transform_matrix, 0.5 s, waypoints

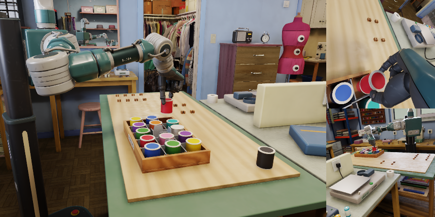R 314 -464 136, -1 0 -100, 93 37 0, 25, tips 15 19 124, 15 73 125, 7 45 63, -10 43 56, -22 42 51. Base. Camera -282 -1132 369, 63 72 -29, 76 -65 1
matrix: -0.374 0.928 -0.006 0.314 0.928 0.374 0.004 -0.464 0.006 -0.004 -1.000 0.136; gripper: 0.025; thumb: 0.015 0.019 0.124; index: 0.015 0.073 0.125; middle: 0.007 0.045 0.063; ring: -0.010 0.043 0.056; little: -0.022 0.042 0.051
base: 0.000 0.000 0.000

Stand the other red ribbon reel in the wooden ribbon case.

matrix: -0.378 0.926 -0.007 0.313 0.926 0.378 0.006 -0.463 0.008 -0.004 -1.000 0.099; gripper: 0.010; thumb: 0.016 0.039 0.120; index: 0.017 0.054 0.121; middle: 0.007 0.045 0.062; ring: -0.011 0.043 0.056
